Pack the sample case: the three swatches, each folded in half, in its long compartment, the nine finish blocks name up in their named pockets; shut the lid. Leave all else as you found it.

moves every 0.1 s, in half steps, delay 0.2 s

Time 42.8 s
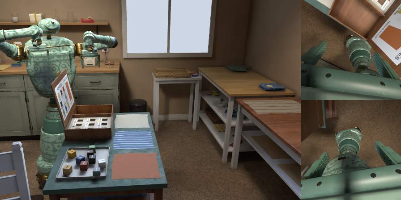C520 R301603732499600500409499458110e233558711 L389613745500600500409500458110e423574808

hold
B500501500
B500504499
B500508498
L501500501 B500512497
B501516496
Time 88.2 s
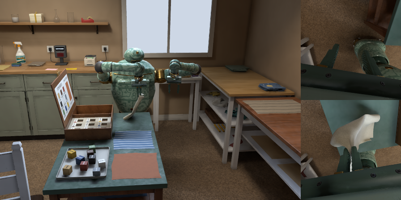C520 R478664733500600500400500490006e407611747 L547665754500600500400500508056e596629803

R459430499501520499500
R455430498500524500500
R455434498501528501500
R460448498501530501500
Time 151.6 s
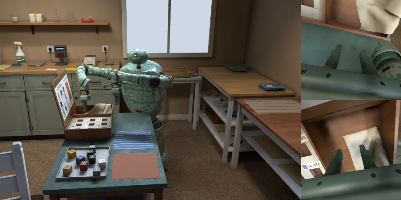C520 R378692723495600500491500600041e361628793 L437679729500600500491500600044e507630712

R499526501
R497538500
R497544500
R499544499499500501500
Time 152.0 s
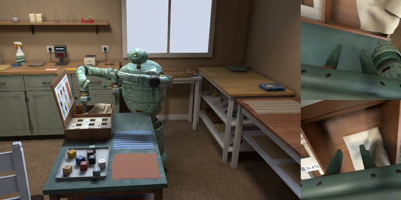C520 R378697723495600500490500600041e361631792 L437679729500600500491500600044e507630712

R499538499
R500526500
R500514500
hold
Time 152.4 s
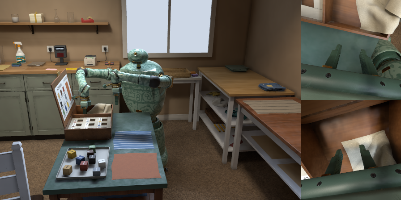C520 R378706723495600500490500600041e360635791 L437679729500600500491500600044e507630712

hold
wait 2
R499500501
R499502501
R501502501
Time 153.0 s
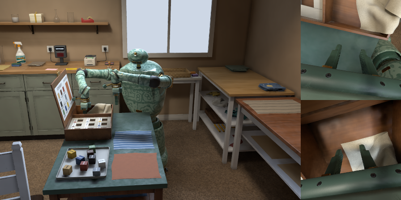C520 R378707723495600499490500600041e360636791 L437679729500600500491500600044e507630712

R501502501
R501502501
R500502500
R500502500
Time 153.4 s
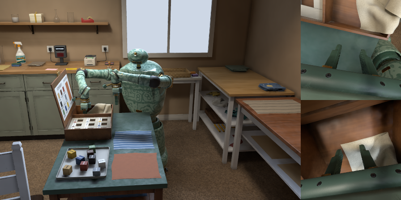C520 R378708723495600499490500600041e360636791 L437679729500600500491500600044e507630712

R501502501
R501502501
R500502500500500500491
hold
R500502500
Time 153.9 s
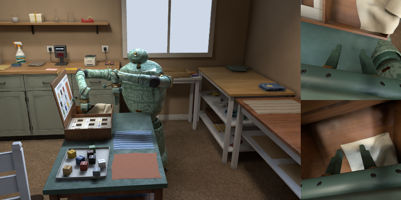C520 R378709723495600499490500600041e360636791 L437679729500600500491500600044e507630712

R500502500500500500497
hold
hold
R500502500499500501490
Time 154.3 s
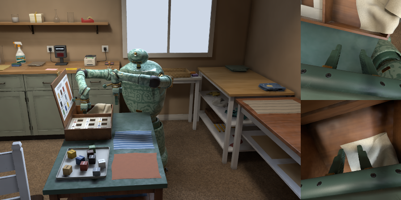C520 R378709723495600500490499600030e360636791 L437679729500600500491500600044e507630712

hold
hold
hold
R500500500500500500490
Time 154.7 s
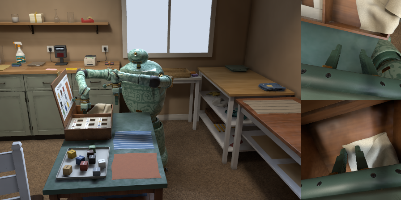C520 R378709723494600500490500600021e360636791 L437679729500600500491500600044e507630712

hold
R501502501500500500497
R501502501
hold
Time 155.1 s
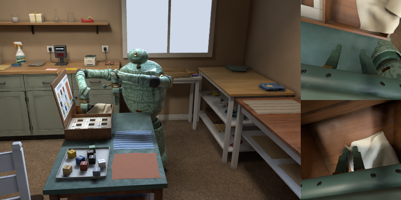C520 R378709723494600500490500600007e360636791 L437679729500600500491500600044e507630712

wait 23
R500504503
hold
R500502503
hold
hold
hold
hold
hold
hold
hold
hold
hold
hold
hold
R501504501
hold
R500502503500500500495
hold
hold
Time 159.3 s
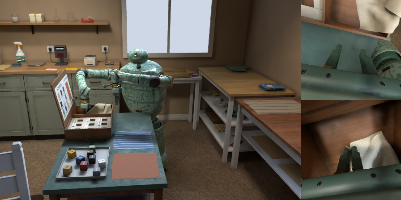C520 R378708722494600499490500600003e360636791 L437679729500600500491500600044e507630712

hold
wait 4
R496498501 L493500498
R493494498501502501500 L485504495
R486492494 L476506495
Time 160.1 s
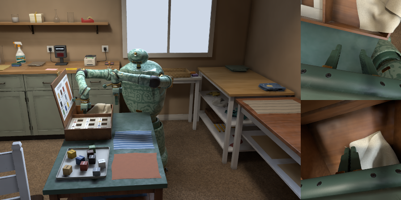C520 R377708723494600499490500600003e360636791 L437679729500600500491500600044e507630712

R485492492500500503500 L471508494
R482494492501500504500 L468508494
R481496491500500506500 L468508494
R479498489 L468508491
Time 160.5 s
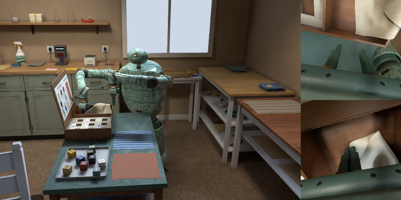C520 R374707721492600500491499600003e361636790 L431680728501600500491500600044e501632714

R479498489498500504500 L469510493
R481498491 L471508494
R482498492498500504500 L473506494
R486498494 L480504496
